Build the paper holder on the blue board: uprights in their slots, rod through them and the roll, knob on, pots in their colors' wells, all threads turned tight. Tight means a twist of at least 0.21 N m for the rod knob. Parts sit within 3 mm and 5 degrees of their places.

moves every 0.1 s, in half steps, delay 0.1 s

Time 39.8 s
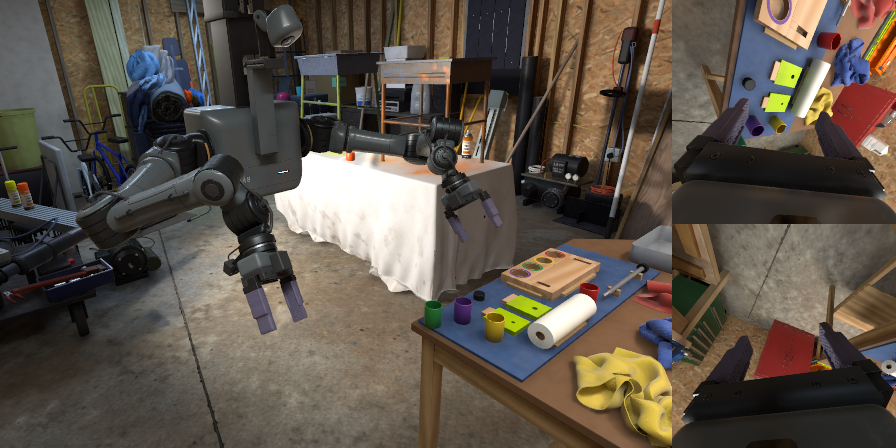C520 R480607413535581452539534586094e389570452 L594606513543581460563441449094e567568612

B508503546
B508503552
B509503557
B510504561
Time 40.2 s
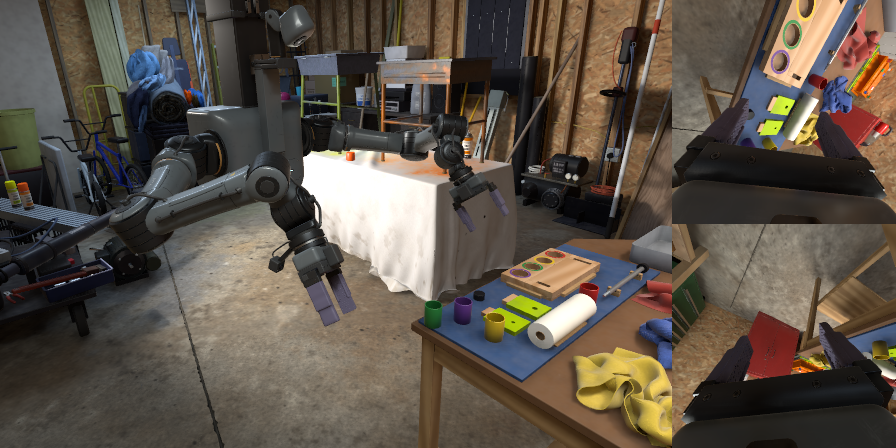C520 R508607421541581458526534591094e414570446 L606606536548581466570441459094e564568631

B510505566
B511505570
B511505574
B512505577
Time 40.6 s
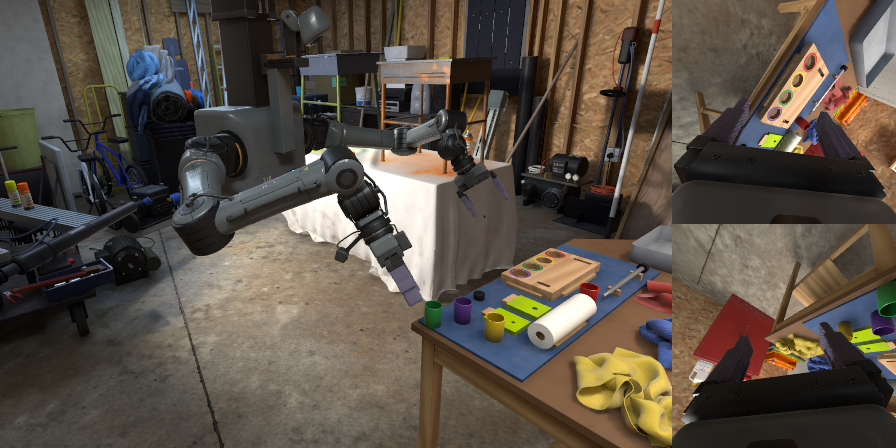C520 R546607439549581468506534594094e449570443 L617606572554581477577441474094e556568657

B512505579
B513505580
B513505582
B513505582
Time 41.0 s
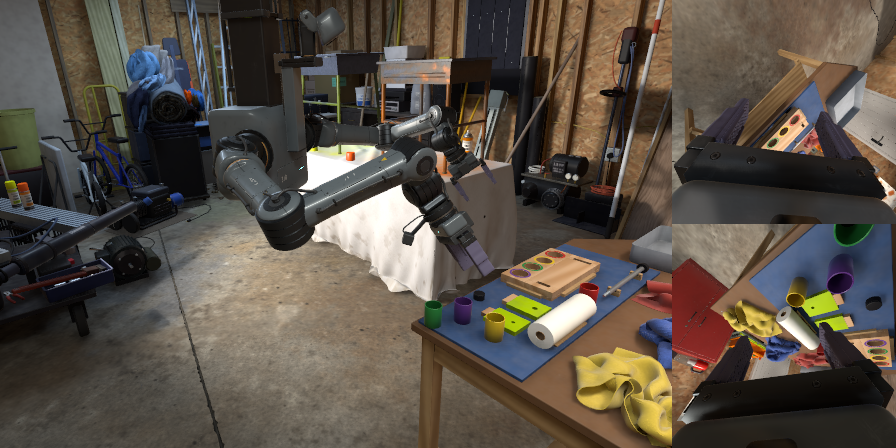C520 R583607469556581481483534593094e489570450 L620606615558581491581441494094e539568683

B512506581
B512506580
B512505579
B512505578
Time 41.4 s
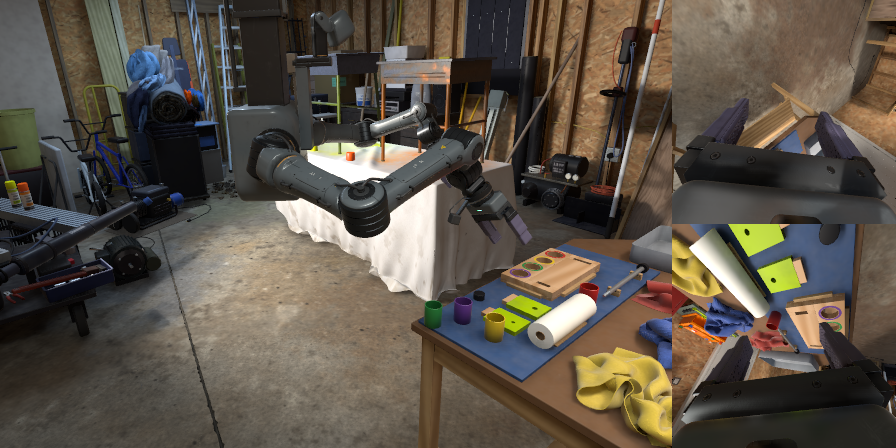C520 R613607509559581495460534585094e526570466 L612606660559581506580441514094e517568705

B512505575
B512504571
B511504568
B510504564
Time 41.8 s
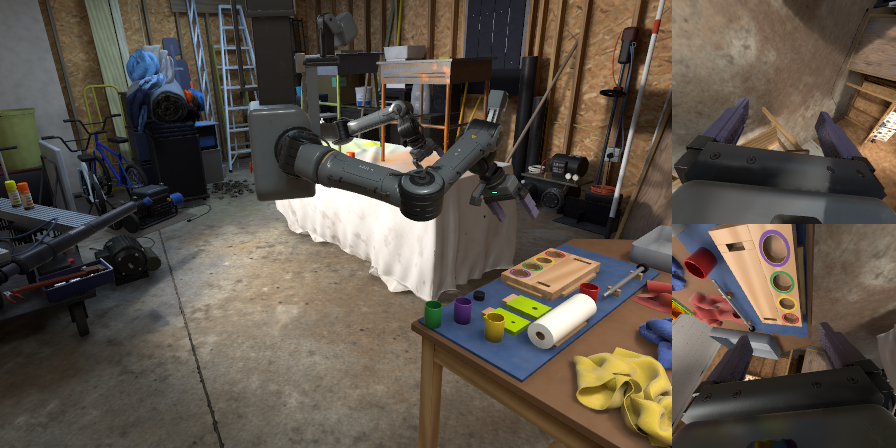C520 R631607550558581509442534574094e555570489 L595606697556581519574441532094e493568719

B509504558
B508504553
B507503548
B507502542
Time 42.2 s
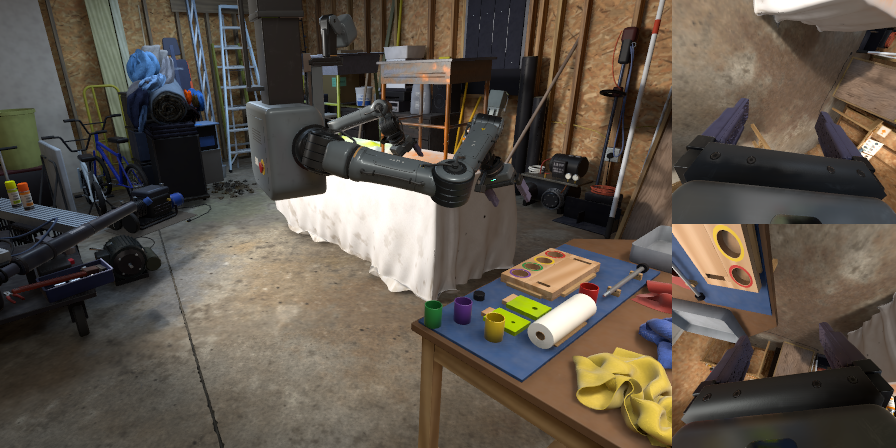C520 R637607585556581519430534563094e573570509 L576606722551581529567441545094e473568726

B506502535
B505502529
B503501522
B502501515
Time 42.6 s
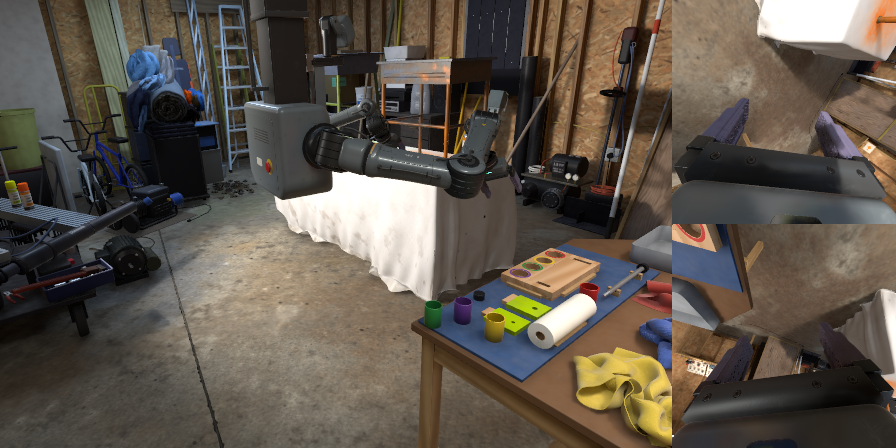C520 R639607605554581525424534555094e582570522 L564606736548581534562441552094e462568729

B501500507
hold
hold
hold
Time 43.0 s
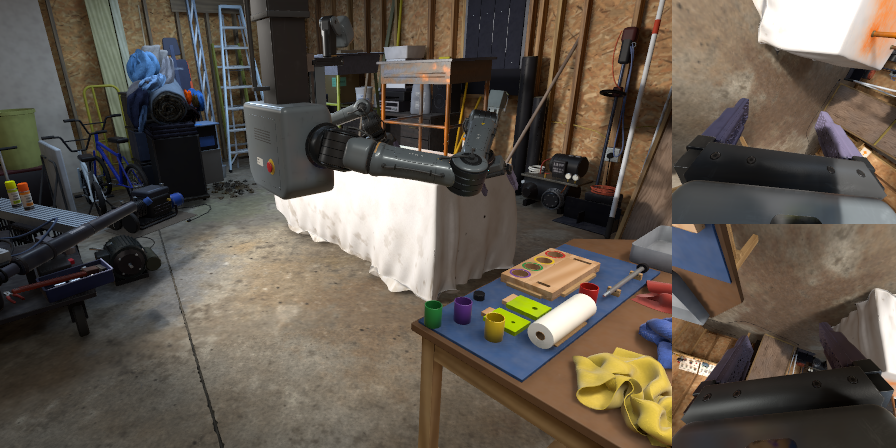C520 R639607608553581526423534554094e583570523 L561606738547581535561441553094e460568729

hold
hold
hold
hold
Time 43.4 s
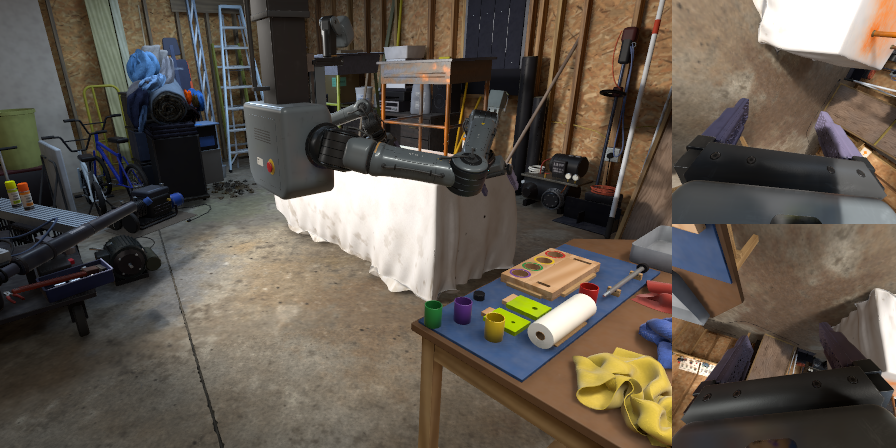C520 R639607608553581526423534554094e583570523 L561606738547581535561441553094e460568729

R493502475498494504484e495484468
R484504446495486507500e486486442
R477506418495480509500
R471512402495476512500
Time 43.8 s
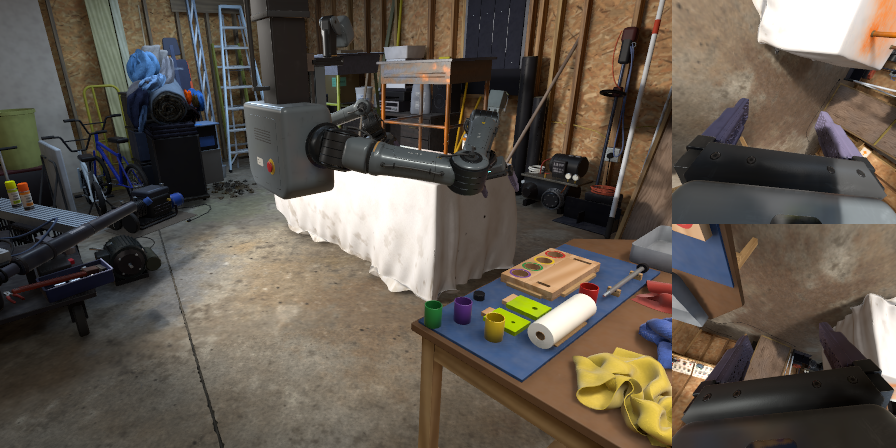C520 R636608601549583527418533547094e580568512 L561606738547581535561441553094e460569729

R469514396495474512500
R469516396495474512500
R469518396496474511500
R469520396496474511500
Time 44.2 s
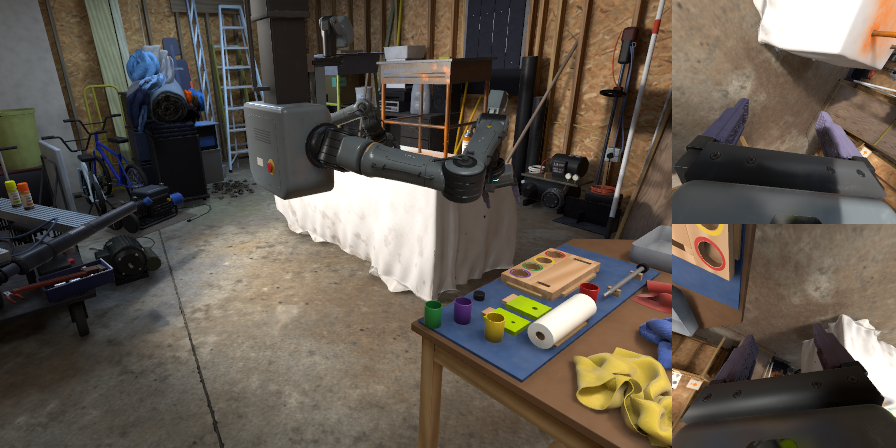C520 R630611577535588532408527529078e569564491 L561606738547581535561441553094e460569729

R469520396497474513500
R469522396499472511500
R470522398499472511500
R469522396499474511500
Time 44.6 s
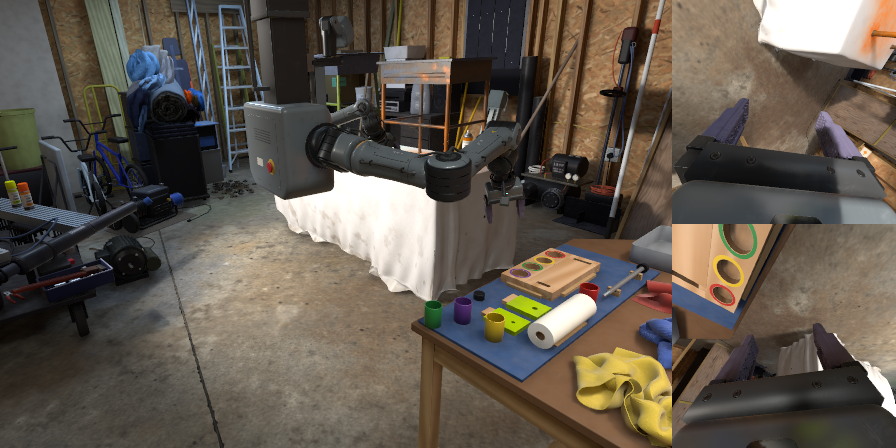C520 R623616554521591536402519508078e556557477 L561606738547581535561441553094e460569729

R469524396500474510500
R468524397500474510500
R469524399500474510500
R470526398503472510500
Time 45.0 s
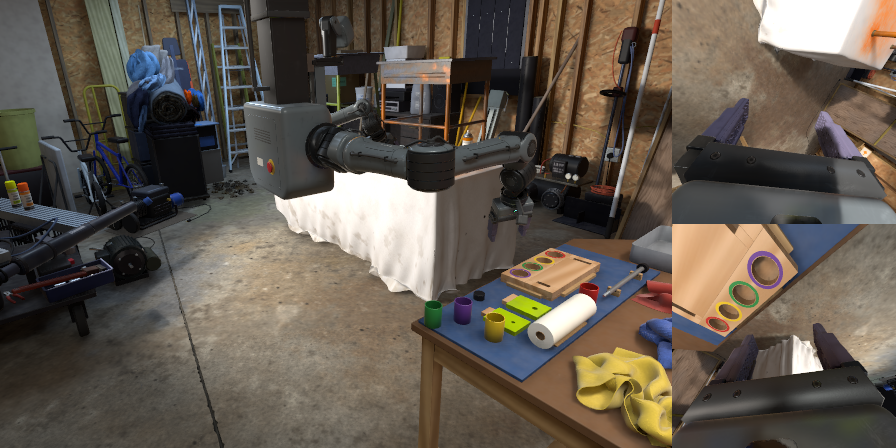C520 R617621531506592539401512488078e546550470 L561606738547581535561441553094e460569729

R470528398503472510500
R470526398502474509500
R470528400505474509500
R471528405505474509500
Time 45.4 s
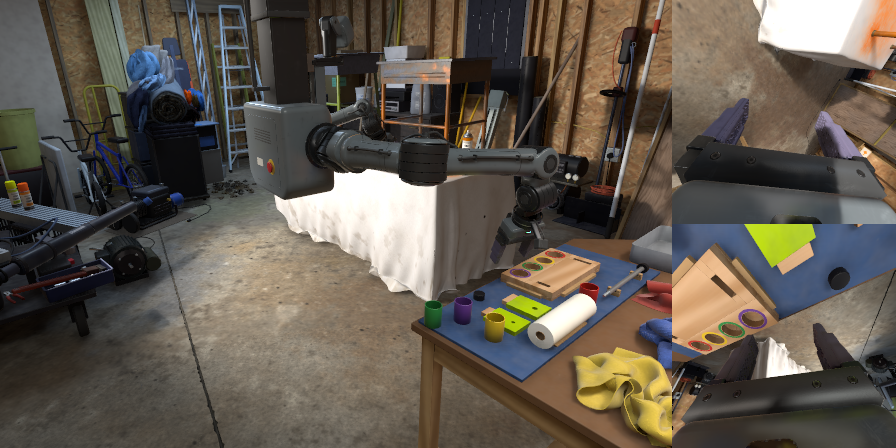C520 R610627508491591541405505468078e545548469 L561606738547581535561441553094e460569729

R480520431502482506500e516506510
R488512460503490503500e512494508
R490510472501492504500e514492507
R493510475500492503500e514492511
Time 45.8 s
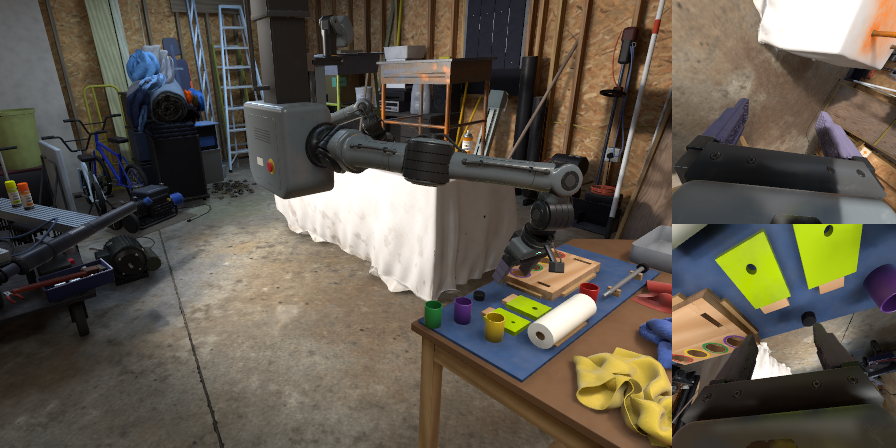C520 R606631494483589542410503457078e548548471 L561606738547581535561441553094e460568729

R494510474501492502500e514490511
R493508472501494502500e513494510
R492508471501494502500e514492511
R489512470503492503500e521488516
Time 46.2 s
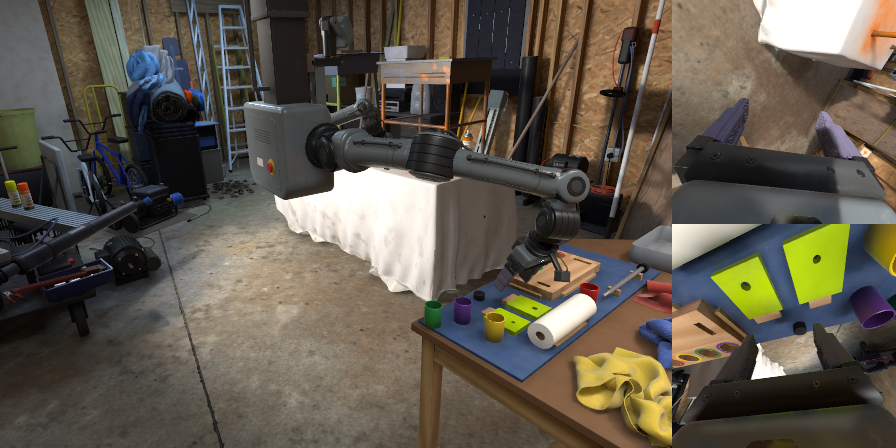C520 R605633488479588542412502452078e551546474 L561606738547581535561441553094e460568729

R489514465503492503500e526480523
R490514462503492503500e530472530
R490514462503490503500
R490514462501490504500
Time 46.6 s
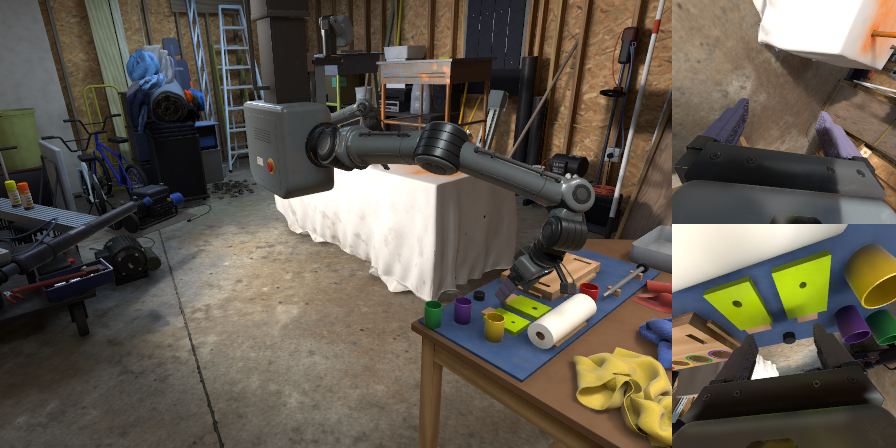C520 R603635480474587543416501446078e557542480 L561606738547581535561441553094e460569729

R488516460503490503500
R486518457503490503500
R489512468503492503500
hold
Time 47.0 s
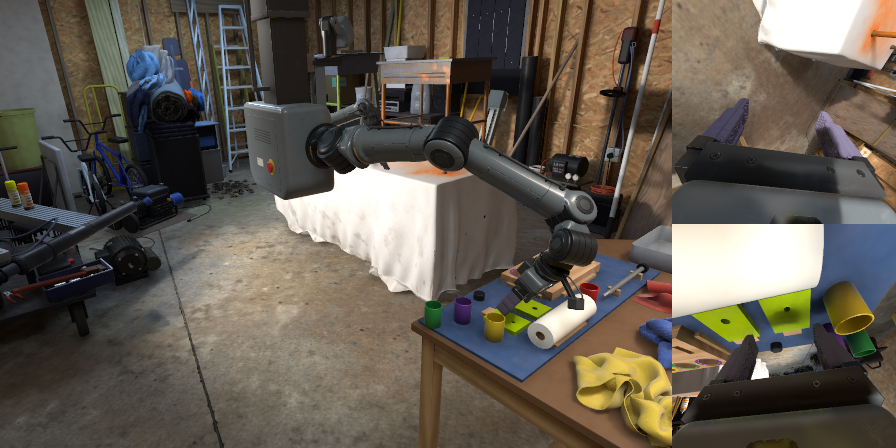C520 R600639471468585542420500440078e563543485 L561606738547581535561441553094e460569729

hold
hold
R500502500
hold
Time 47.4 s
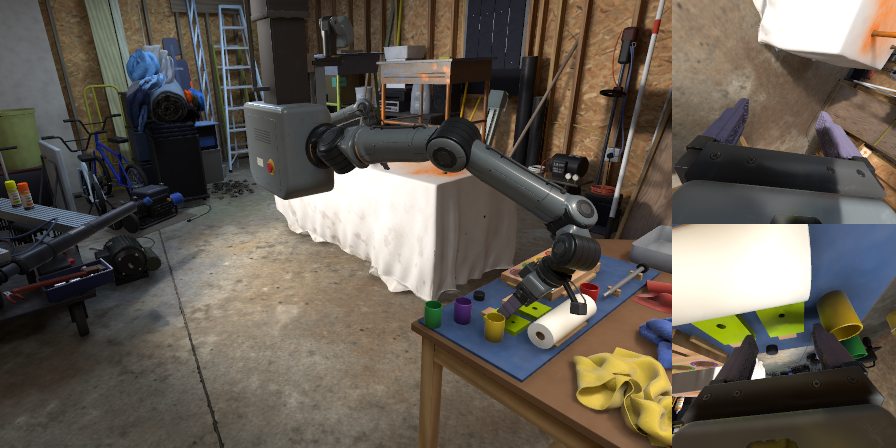C520 R600639471468585542421500439078e563543485 L561606738547581535561441553094e460569729

hold
R492518506
R486536511
R486540511
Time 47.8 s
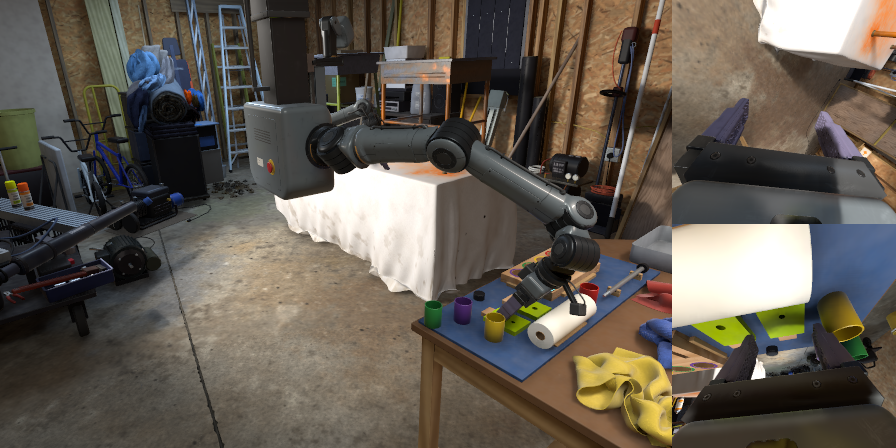C520 R599642472468585542420500439078e562545484 L561606738547581535561441553094e460569729

R494536508
R498522504
hold
hold
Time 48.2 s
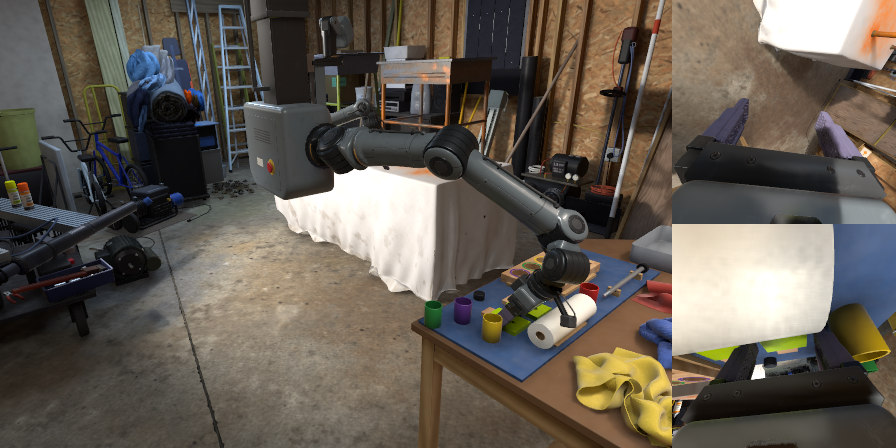C520 R597648473468585542420500439078e561547483 L561606738547581535561441553094e460569729

hold
R499500498499500498460
R500500500500500500460
R500500500500502500460
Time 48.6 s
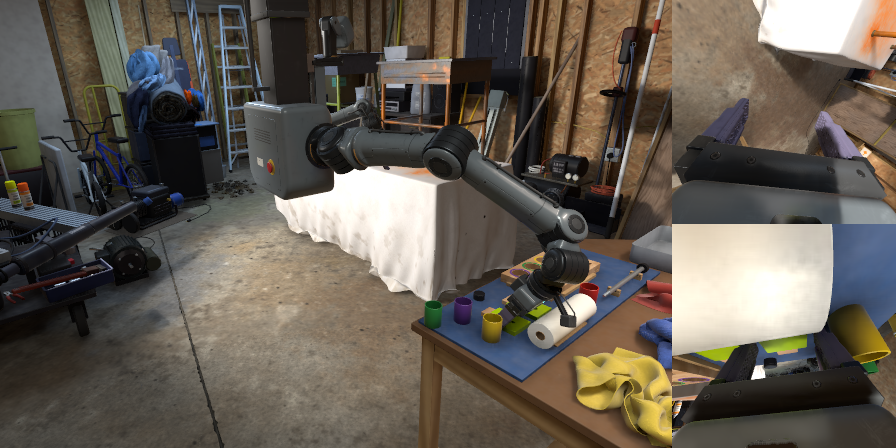C520 R597648473468585542420500439078e561547482 L561606738547581535561441553094e460569729

hold
R500500500500500500460
R500500500500500500490
R500500500500500500490
